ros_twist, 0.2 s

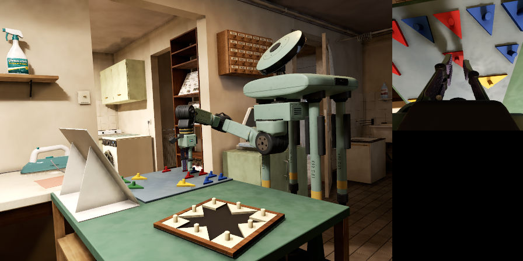R 546 -214 59, 0 0 -100, 10 100 0, 24. Base. Camera 1194 773 294, -58 -81 -6, -81 58 -5

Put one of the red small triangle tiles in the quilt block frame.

twist: {linear: {x: -0.002, y: -0.005, z: -0.048}, angular: {x: 0.00, y: 0.00, z: 0.00}}
gripper: {position: 0.024}
cmd_vel: {linear: {x: 0.000, y: 0.000}, angular: {z: 0.00}}
